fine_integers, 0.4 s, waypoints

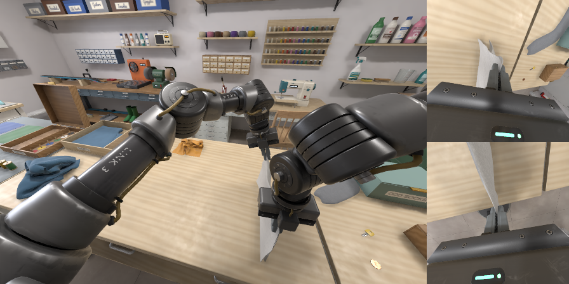R 346 -99 1061, 0 -7 -100, 0 -100 7, 3. L 629 -95 1060, 0 -38 -93, -1 -93 38, 3. Base. Camera 136 19 1450, 80 19 -57, 23 -97 0
34576,-9924,106106,30756,-15,66,268,62908,-9496,105982,27537,-78,-23,271,0,0,0

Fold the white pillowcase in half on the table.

34605,-9923,106091,30742,-7,61,0,62926,-9441,105971,27520,-78,-28,0,10,0,-2
